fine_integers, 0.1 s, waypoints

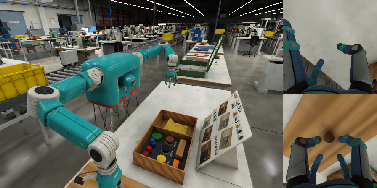R 399 -608 87, 0 1 -100, 0 100 1, 56, tips 0 -35 123, 35 0 123, 0 34 123, -34 0 123. L 350 308 154, 1 0 -100, 99 17 1, 47, tips 0 30 123, 96 0 109, 0 -30 123, -96 0 108. Base. Camera 631 -842 616, -39 81 -43, 90 43 -1
39891,-60792,8666,-1,31381,126,5569,0,-3476,12287,3452,0,12328,0,3433,12295,-3404,0,12346,35026,30789,15440,20282,23962,84,4742,0,3045,12315,9570,0,10907,0,-3038,12319,-9608,0,10836,0,0,0

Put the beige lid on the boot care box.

39634,-61418,7678,0,31383,106,5664,0,-3498,12286,3487,0,12335,0,3465,12327,-3439,0,12352,35018,30798,15438,20242,23939,213,4705,0,3039,12314,9686,0,10839,0,-3047,12314,-9636,0,10811,5,2,-6
